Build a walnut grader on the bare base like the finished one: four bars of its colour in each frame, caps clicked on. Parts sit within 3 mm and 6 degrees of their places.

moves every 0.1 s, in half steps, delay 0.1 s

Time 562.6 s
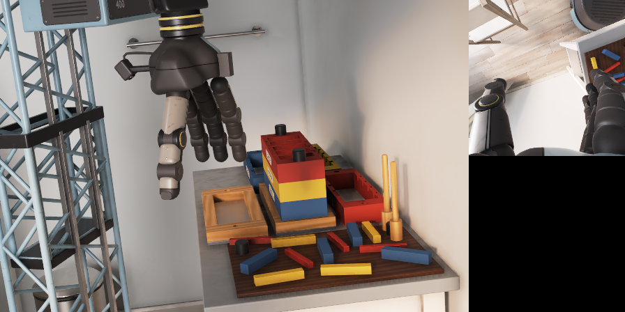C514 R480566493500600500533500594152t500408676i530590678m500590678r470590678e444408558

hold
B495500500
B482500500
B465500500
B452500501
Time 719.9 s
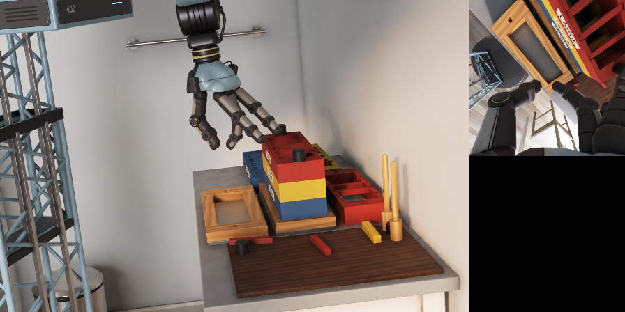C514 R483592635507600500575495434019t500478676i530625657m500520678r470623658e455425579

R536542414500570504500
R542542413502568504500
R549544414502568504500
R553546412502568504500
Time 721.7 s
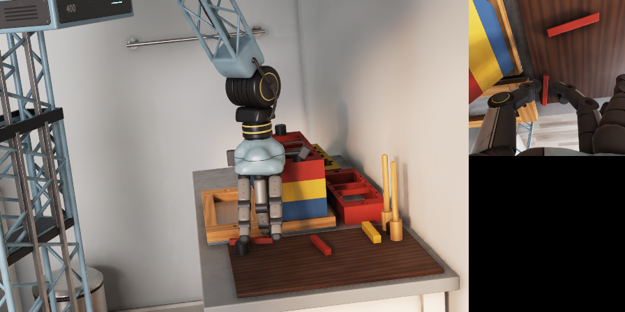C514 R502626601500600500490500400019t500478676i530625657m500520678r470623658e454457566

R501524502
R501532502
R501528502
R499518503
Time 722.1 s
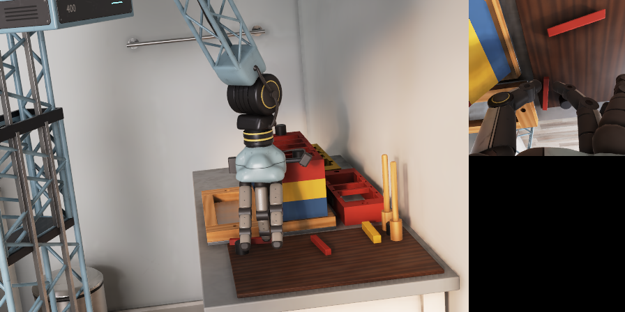C514 R502631601500600500489500401019t500478676i530625657m500520678r470623658e455462566

hold
hold
R500500500t500501500m500498500
Rt500504500m500495500
Rm500495500
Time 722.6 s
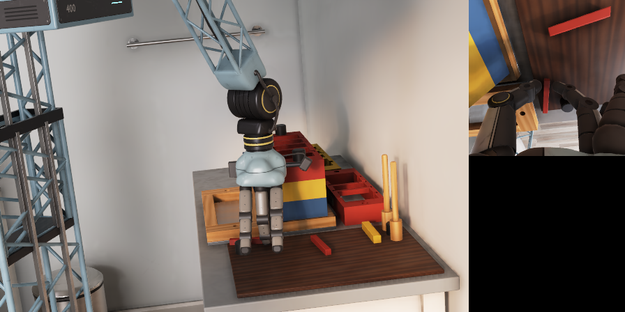C514 R502632601500600500489500401017t500479676i530625657m500519678r470623658e455463566

Rt500504500m500495500
Rt500504500m500495500
Rt500504500m500495500
Rt500501500m500498499r500501499
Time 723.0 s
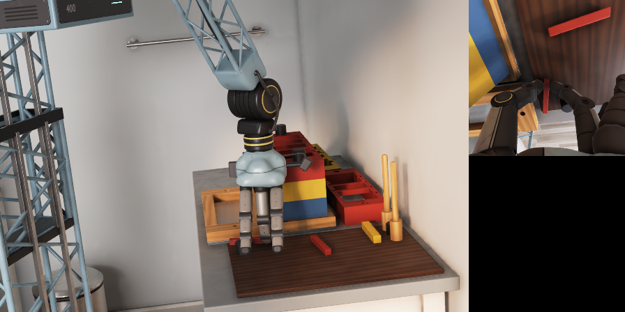C514 R502632601500600500489500401008t500483676i530625657m500514679r470623658e455463566

Ri500497502m500498498r500499500
Ri500496504r500499501
Ri500496504m500498499
Ri500496503r500501499
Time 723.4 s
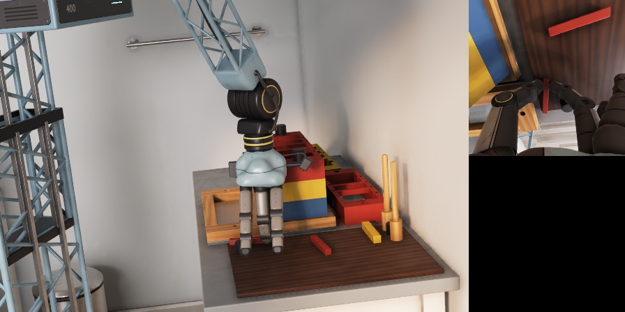C514 R502632601500600500489500401008t500482676i530622660m500514678r470621661e455463566

Ri500499501
hold
Ri500499501r500499501
R503500496500504500500i500499500r500498502
R506500490500510500500
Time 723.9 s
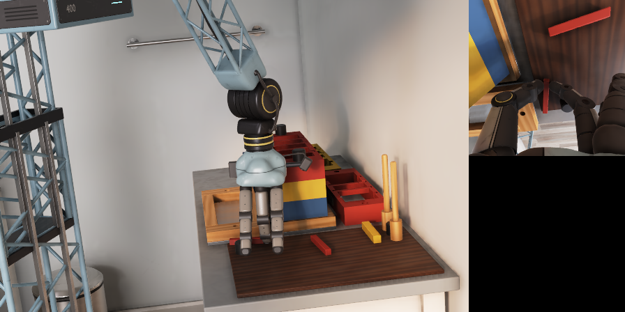C514 R502632601500600500489500401009t500482676i530620662m500514678r470621661e455463566

R510500484500516500500t500501499i500499500r500500499
R511500481500520500500i500499501
R514500480500522500500e489510492
R516500479500524500500
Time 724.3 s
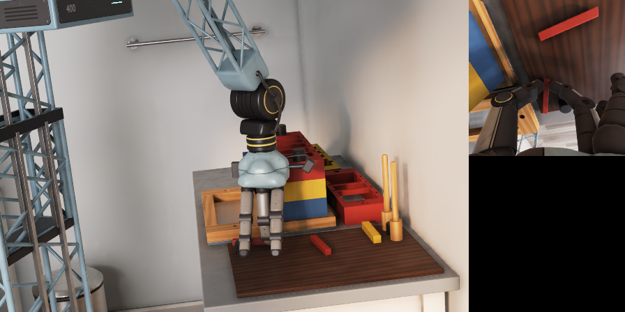C514 R504632598500600500478500402009t500482676i530618662m500514678r470616664e454464565

R514500480500522500500
R514500478500522500500
R514500480500522500500
R514500480500524500500
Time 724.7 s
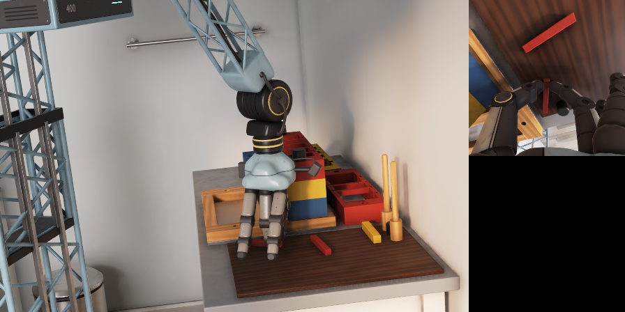C514 R507632594500600500463500407008t500482675i530618662m500514678r470615665e453465564

R514500480500522500500
R513500480500518500500e490506494
R509500487499512498500e490506494
R505500493e496506497
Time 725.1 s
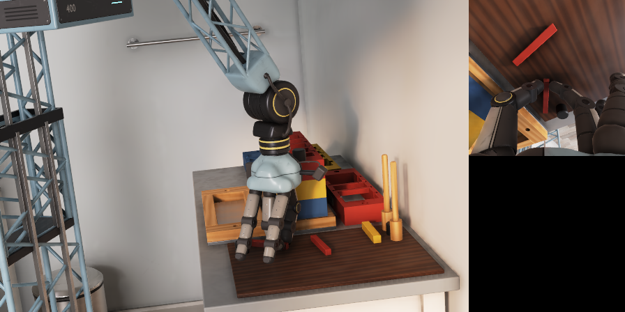C514 R510632590500600500450500413008t500482675i530618663m500514678r470615665e451466563

R502500499500502500500m500499500r500503498
Rt500499500m500499500r500501500
Rm500501500
hold
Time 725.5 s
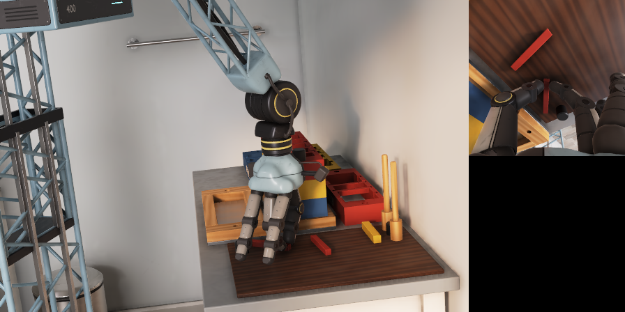C514 R510632590500600500448500414009t500482675i530618663m500514678r470616665e451467563

Rt500499500m500502500
Rt500498500m500502500
Rt500496500m500504500
Ri500503497m500505500r500505496
Ri500505496r500507494
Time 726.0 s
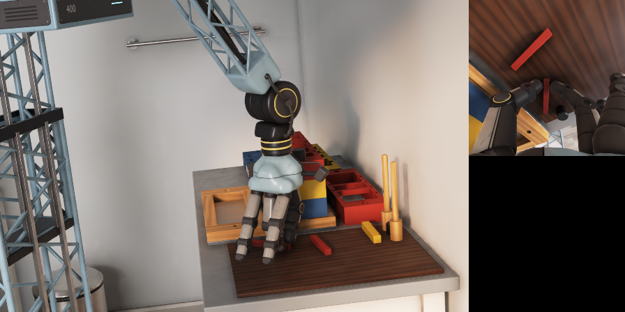C514 R510632590500600500449500414018t500478676i530619661m500519678r470617664e451467563

Ri500505496r500506495
Ri500504497r500505496
Rr500505496
Ri500501499r500505496
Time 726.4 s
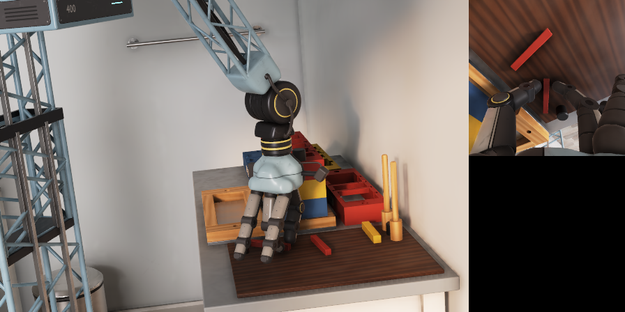C514 R510632590500600500449500414020t500477676i530625657m500521678r470622660e451467563

hold
hold
R500482500i500502498
R498462501500498500500i500503497
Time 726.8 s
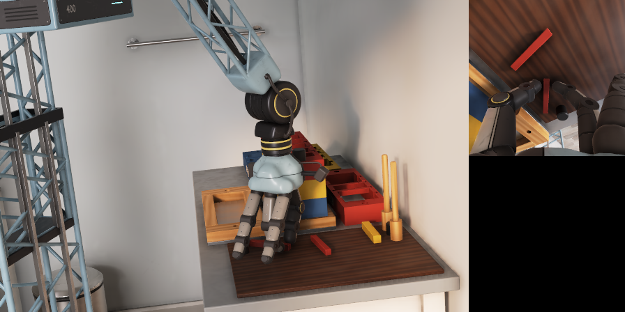C514 R510630590500600500449500414020t500477676i530622659m500521678r470624657e451466563

R495440498500484500500
R490434498499466503500t500498500m500502500e477448494
R485444496499448503500
R481462498500436504500i500504496
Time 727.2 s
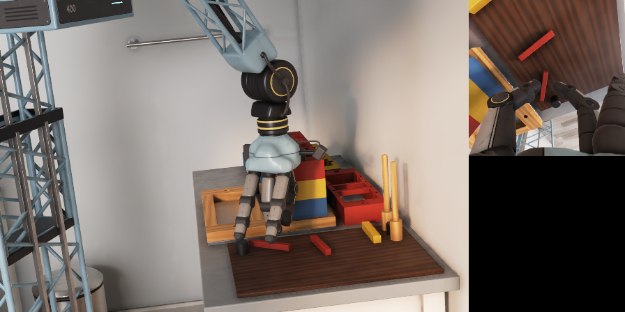C514 R508620590499600499467499406022t500476676i530622659m500522678r470624657e448456562

R479474494500430504500e485476496
R481478498500430504500e484484495
R482478495500430504500e487482497
R485478496500430504500e494480501
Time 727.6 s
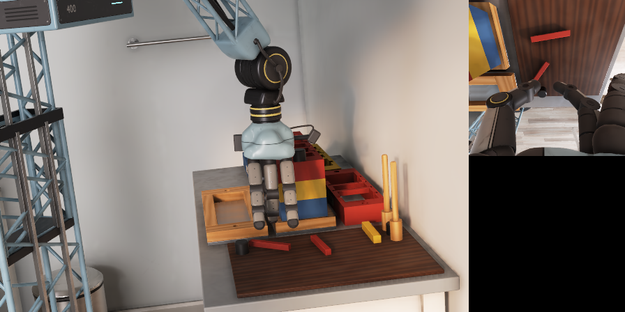C514 R504614588497600498521498402024t500475676i530622659m500523678r470625657e445451562

R490480498497430504500e497480504
R495480498497432504500e497480504
R500480500497432504500e504480507
R506478499497430504500e504478507
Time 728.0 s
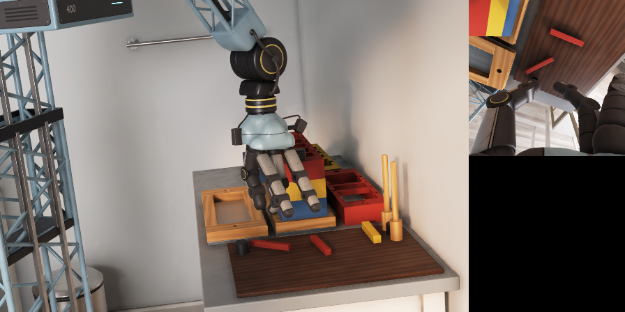C514 R503611588497600495559498420024t500475676i530622659m500523678r470625657e444447562

R512480501496430502500e507478510
R513478500496430502500e504480509
R515478499496432502500e507480510
R520478499496432500500e507480510
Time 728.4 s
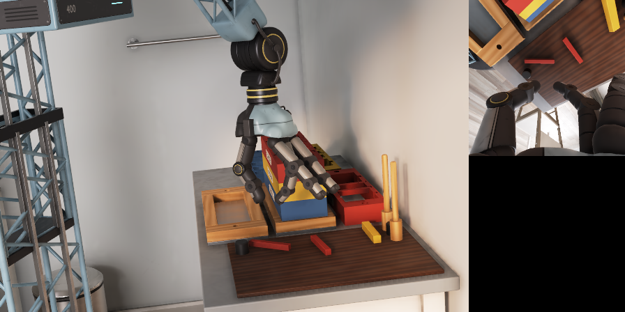C514 R506606588499600491590497457024t500475676i530622659m500523678r470625657e446443564

R525480501497430499500e507480510
R528480502497430499500e504482509
R530478501497430499500e504482509
R531478500497432499500e504484509
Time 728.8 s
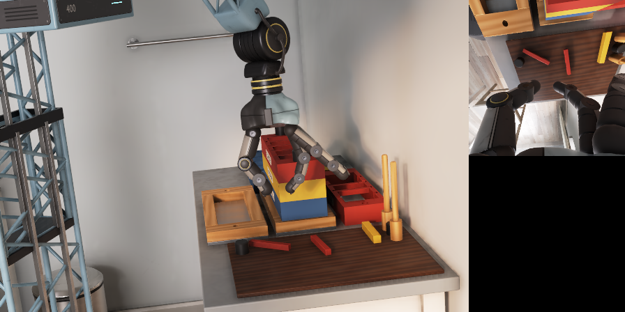C514 R511602588505599490600496505024t500475676i530622659m500523678r470625657e447439566

R536480500496432497500e504486507
R540480500496432497500e503490505
R543478501496430497500e499492503
R545478500496430497500e498496501
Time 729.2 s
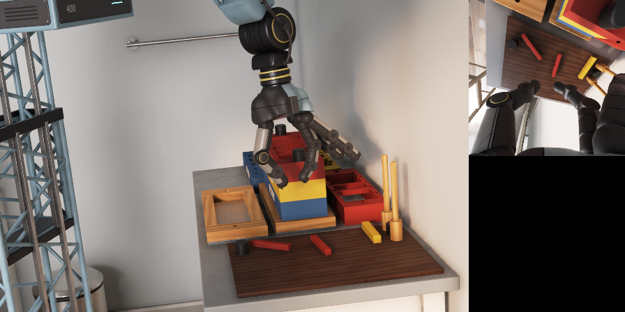C514 R519598588511599491586495550024t500475676i530622659m500523678r470625657e447437567

R547480499498432496500e496502497
R551480500498434496500e495508494
R555480502498434496500e492518488
R559480502500436496500e482536477
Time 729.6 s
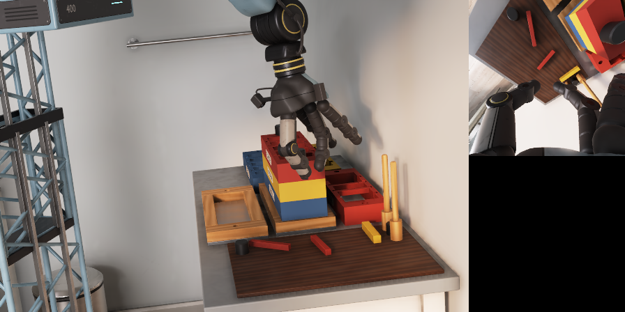C514 R531593589516599497549495587024t500475676i530622659m500523678r470625657e446438566

R561482501501438497500e484544477
R563484500501438497500e490548480
R567482501500438496500e497550484
R571482503500440496500e503552487
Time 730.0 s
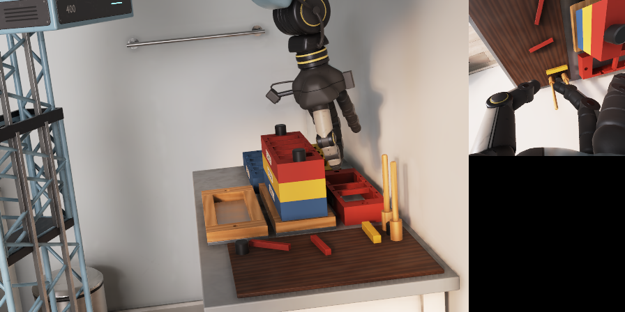C514 R542590589517598504514494599024t500475676i530622659m500523678r470625657e444447562

R571482503500440496500e510554493
R573482504503440496500e517556498
R575482503503440496500e523564502
R572490502501442497500e531564509
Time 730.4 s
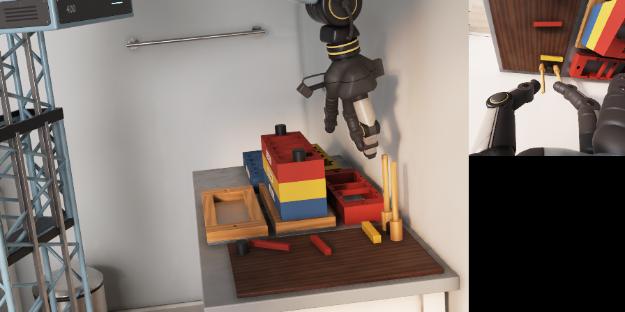C514 R558586590516598514468492594024t500475676i530622659m500523678r470625657e447459561

R565506501500446496500e536566514
R546524502501462497500
R521536501
R503530501
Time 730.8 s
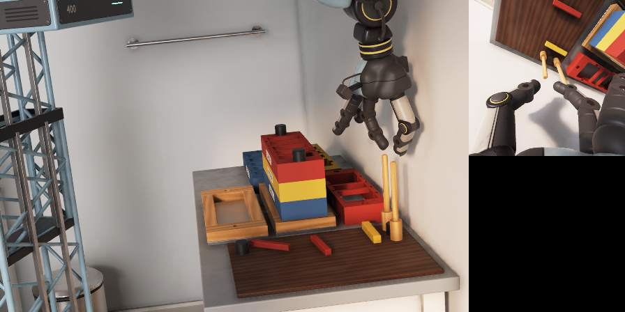C514 R566590591513598517448492585024t500475676i530622659m500523678r470625657e454471564

hold
hold
hold
hold
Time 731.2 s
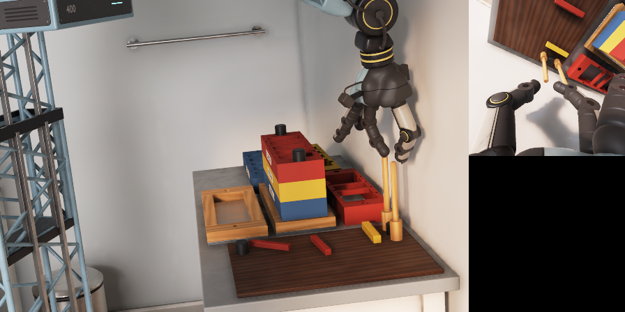C514 R566592591514598517448492585024t500475676i530622659m500523678r470625657e454471564

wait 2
R500512500
R500524500
R500536500499500498500
R502538499
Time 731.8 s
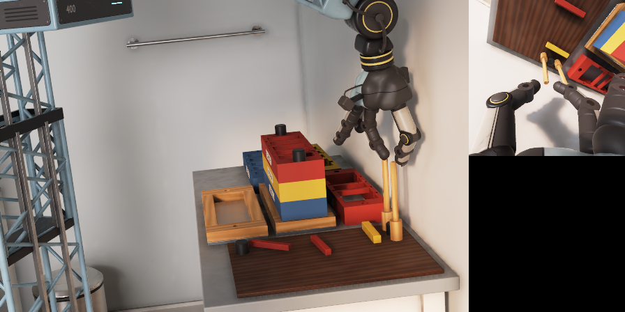C514 R566595591514598517448492585024t500475676i530622659m500523678r470625657e455474565

R502536499
R500530500
R500520500e498518496
hold
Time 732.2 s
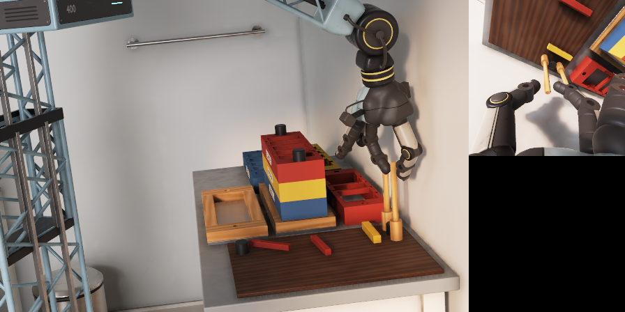C514 R566602591514598517448493585024t500475676i530622659m500523678r470625657e456478565

hold
Rt500501500i500503498m500498500
Rt500504500m500495500
Rm500495500
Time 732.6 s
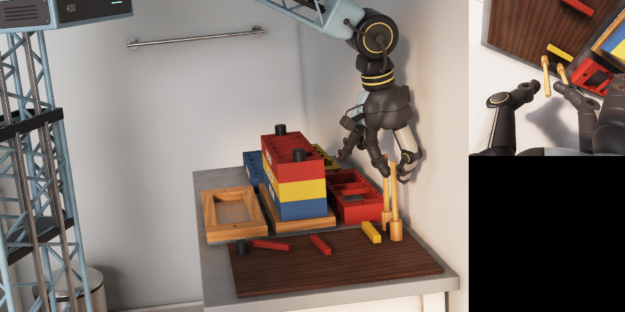C514 R566602591514598517448493585023t500476676i530623658m500522678r470625657e455478565

Rt500504500m500495500
Rt500504500m500495500
Rt500504500m500495500
Rt500504500m500495500
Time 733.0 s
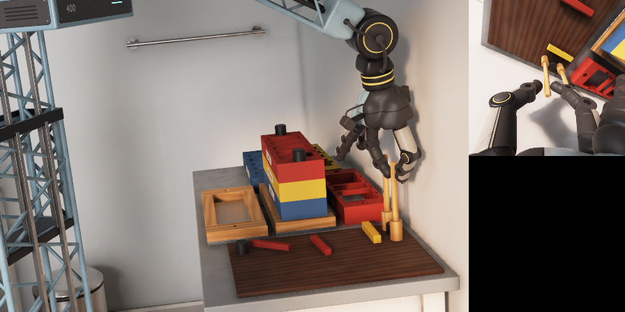C514 R566602591514598517448493585011t500481676i530625657m500515678r470625657e455478565

Rt500501500m500498500
Rt500502499i500499501m500495498r500499501
Rt500504498i500493506m500492496r500494505
Rr500493506
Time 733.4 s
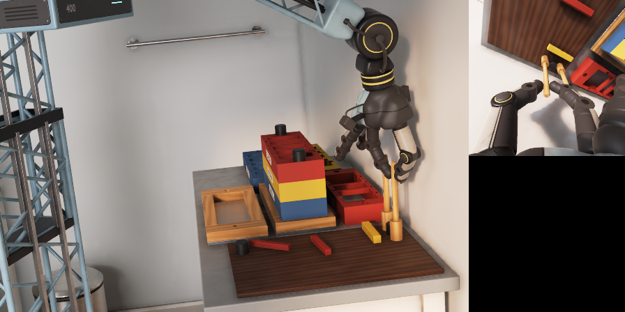C514 R566602591514598517448493585008t500482676i530623659m500513678r470623659e455478565

Rt500505498i500492506r500492506
Ri500492506m500493498r500492506
Ri500492506r500492506
Ri500492505r500492505
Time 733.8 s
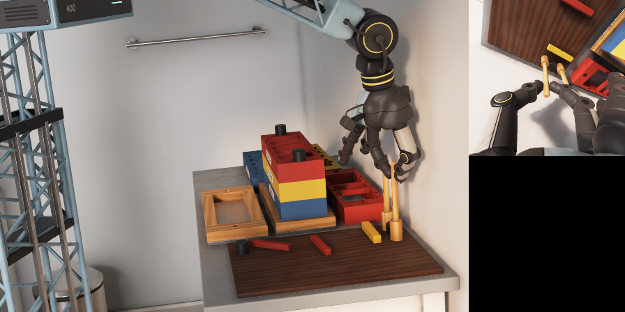C514 R566602591514598517448493585008t500482675i530613666m500513678r470613666e455478565

Ri500492505r500492505
R500490500i500492505r500494504
R500476500i500493504r500494504
R500456500
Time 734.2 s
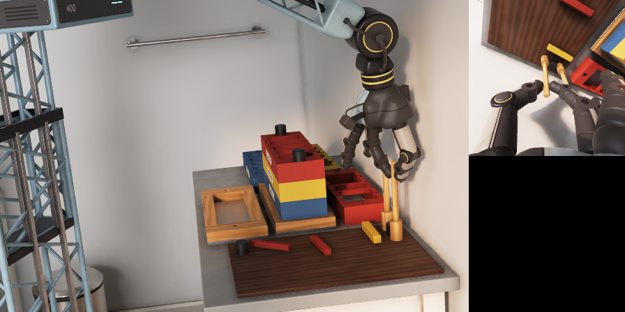C514 R566600591514598517448493585008t500482675i530603672m500513678r470604672e455477565

R498440501r500498501
R498430501e485458492
R500424500e486456494
R478434509e473456486
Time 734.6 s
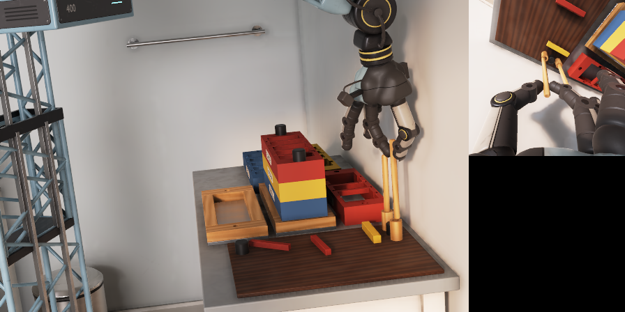C514 R566588591515598516448493585008t500482675i530601673m500513678r470602673e453468564

R438454519
R398482532i500499500r500499500
R378500537e427448469
R374510542e426454472
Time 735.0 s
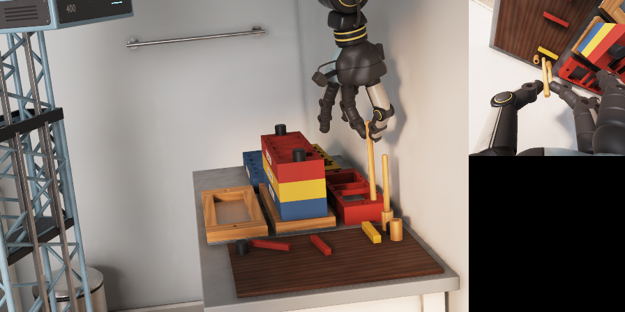C514 R549582596515598516448494585008t500482675i530600674m500513678r470601673e441457559

R372514543r500499501e428458475
R370514544e432460480
R370514544e437460484
R370514544e441460489
